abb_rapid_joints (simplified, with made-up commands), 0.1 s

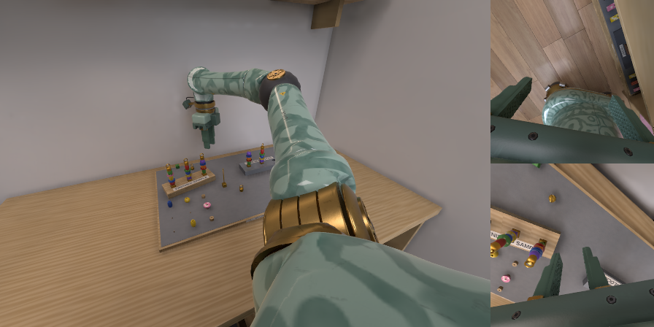R joints -19 112 18 60 147 -105 13, 447 -658 982, -1 0 -100, -2 -100 0, 30. L joints 9 -1 -16 99 37 -117 55, 384 147 582, 0 0 -100, 0 -100 0, 110. Torso joints 229. Base. Head -74 32. Camera 139 -86 1285, 24 -82 -53, -96 -28 0
T_ROB_R: MoveAbsJ [-19.3,112.0,18.1,59.9,146.6,-104.6,12.6], v10, fine, tool0;
T_ROB_R: g_MoveTo 30.1;
T_ROB_L: MoveAbsJ [8.9,-1.2,-16.3,98.6,36.8,-116.8,55.1], v10, fine, tool0;
T_ROB_L: g_MoveTo 110.0;
Set_torso [229.3];
Set_base [0.0,0.0,0.0];
Set_head [-73.5,31.7];

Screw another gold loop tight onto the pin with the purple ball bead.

T_ROB_R: MoveAbsJ [-33.6,117.8,27.5,51.5,150.6,-102.8,-10.6], v600, fine, tool0;
T_ROB_L: MoveAbsJ [8.9,-1.1,-16.2,98.5,36.9,-116.8,55.0], v10, fine, tool0;
Set_head [-73.4,31.7];
